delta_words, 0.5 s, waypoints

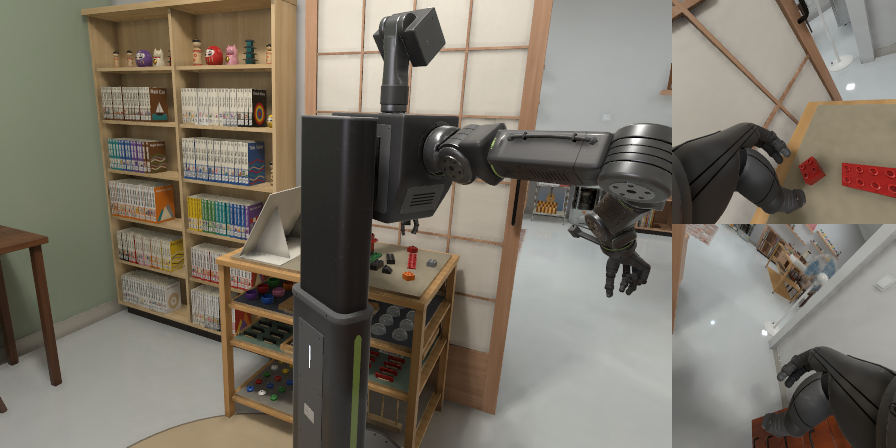R 649 379 912, 0 100 0, 91 0 41, 41, tips 13 12 105, 20 66 106, 5 66 105, -8 33 55, -18 33 50. L 311 479 1716, 0 100 -1, -85 -1 -53, 41, tips 13 -12 104, 20 -66 105, 5 -66 105, -8 -34 55, -18 -32 50. Base. Camera 578, 1 25 97, 100 -3 0

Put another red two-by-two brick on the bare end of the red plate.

R right 0 tipaway 0 open 1t500500500i500500500m500500500r500500499l500500500 L right 22 down 28 away 6 cw 4t500500500i500500500m500500500l500500499 B500500500
